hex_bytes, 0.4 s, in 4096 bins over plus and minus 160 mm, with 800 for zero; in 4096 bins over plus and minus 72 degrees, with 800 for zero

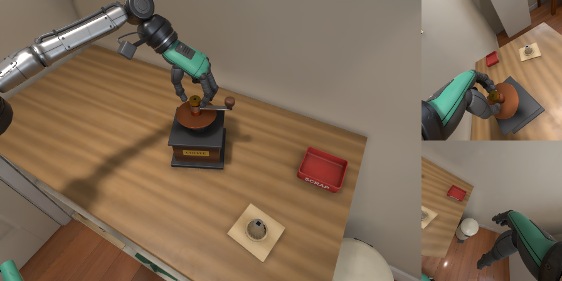R 243 299 1, 0 100 0, 70 0 71, 96, tips 15 -12 123, 21 106 124, 4 106 125, -13 107 122, -28 104 102. L -53 412 468, -1 100 0, -97 -1 26, 35, tips 15 -21 124, 24 -71 125, 6 -72 125, -10 -40 66, -21 -39 60. Base. Camera 1429, -2 78 63, 100 3 0

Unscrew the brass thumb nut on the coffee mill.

8008008008008008000008008008008008008008008008008008008008008008007F080F7F48047F4C6EA0D800800800800800800800800800800800800800800800800800800
